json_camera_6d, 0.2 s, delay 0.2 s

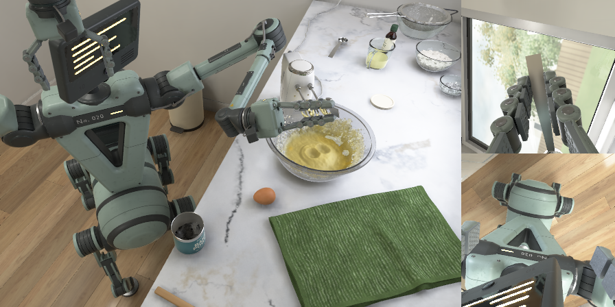R -318 -153 716, 0 69 73, -92 29 -27, 116. L 200 -88 716, 83 -4 -55, 23 93 27, 15. Camera 720, 0 -69 -73
{"right": {"position": [-0.318, -0.153, 0.716], "rotation": [0.394, 0.668, -0.631, -0.919, 0.285, -0.272], "gripper": 0.116}, "left": {"position": [0.200, -0.088, 0.716], "rotation": [-0.501, 0.352, -0.791, 0.228, 0.935, 0.272], "gripper": 0.015}}

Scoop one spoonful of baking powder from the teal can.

{"right": {"position": [-0.318, -0.154, 0.716], "rotation": [0.394, 0.668, -0.631, -0.919, 0.285, -0.272], "gripper": 0.116}, "left": {"position": [0.190, -0.110, 0.697], "rotation": [-0.591, 0.383, -0.710, 0.346, 0.915, 0.205], "gripper": 0.000}}
